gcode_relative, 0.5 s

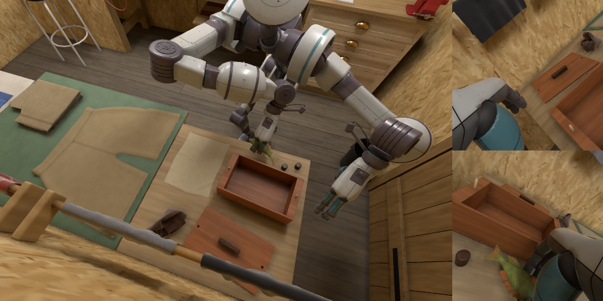R 480 217 870, 0 0 -100, 100 2 0, 46, tips 21 21 153, 30 88 155, 5 86 154. L 594 518 1016, 0 0 -100, -100 0 0, 119, tips 21 13 152, 30 -130 154, 6 -130 154. Camera 974 356 1690, -40 -27 -88, -59 81 2

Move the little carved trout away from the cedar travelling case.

T1 G91 G1 X11.3 Y-44.8 Z14.8 A-0.1 B-0.1 C5.0 S31.5
T2 G91 G1 X0.0 Y-0.1 Z0.0
